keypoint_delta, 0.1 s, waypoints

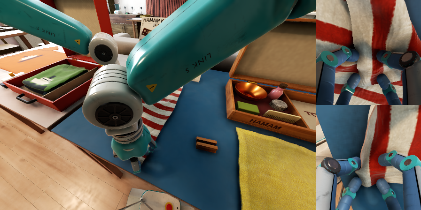R -59 309 112, -1 100 0, 97 1 22, 33, tips 0 -20 124, 27 0 123, 0 26 123, -23 0 123. L -147 308 311, -1 100 0, -75 -1 -67, 36, tips 0 24 123, 26 0 123, 0 -26 123, -26 0 123. Base. Head 8 45. Camera 321, 0 71 71, 100 0 0

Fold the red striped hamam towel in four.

R501504502507500499489501496t500506500i495500500m500496501r506500500 L500503499508501505492501492t500494500i495500500m500506500r503500501 B500500500 E499500
